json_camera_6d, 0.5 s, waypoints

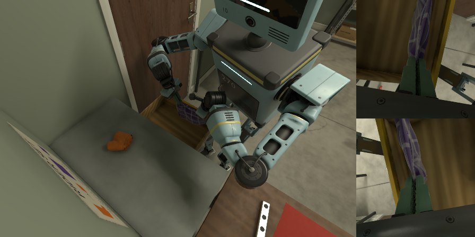R 5 -97 955, 41 60 68, -59 75 -31, 4. L 109 -34 912, -22 22 95, 58 -75 31, 3. Base. Camera 1617, 2 -59 -81
{"right": {"position": [0.005, -0.097, 0.955], "rotation": [0.696, 0.275, -0.663, -0.588, 0.748, -0.307], "gripper": 0.004}, "left": {"position": [0.109, -0.034, 0.912], "rotation": [-0.782, -0.623, -0.035, 0.585, -0.751, 0.305], "gripper": 0.003}, "base": [0.000, 0.000, 0.000]}

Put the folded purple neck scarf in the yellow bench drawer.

{"right": {"position": [0.017, -0.061, 1.040], "rotation": [0.693, 0.280, -0.665, -0.587, 0.755, -0.294], "gripper": 0.000}, "left": {"position": [0.125, 0.001, 0.997], "rotation": [-0.783, -0.620, -0.038, 0.583, -0.755, 0.299], "gripper": 0.000}, "base": [0.000, 0.000, 0.000]}
